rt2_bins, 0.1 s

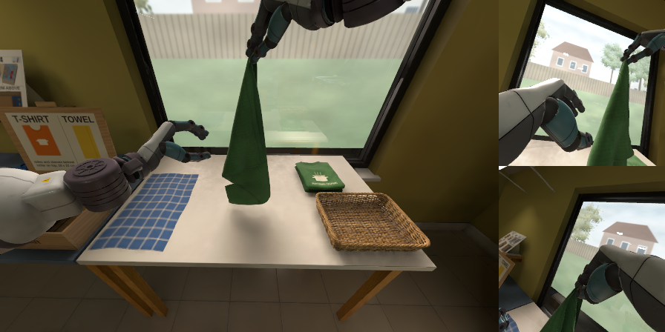R 750 -14 578, 44 50 -74, 70 32 64, 0, tips 21 48 154, 30 64 155, 7 62 155. L 680 140 350, 51 -75 -43, -79 -21 -58, 50, tips 22 -23 153, 30 -93 154, 6 -93 154. Base. Head 0 35. Camera 232 0 582, 82 0 -57, 0 -100 0

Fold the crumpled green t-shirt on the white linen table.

0 126 124 132 128 126 128 255 128 128 128 128 128 128 128 128 128 128 128 128 128 128 128 147 128 128 128 128 128 128 128 128 128 128 128 128 128 128
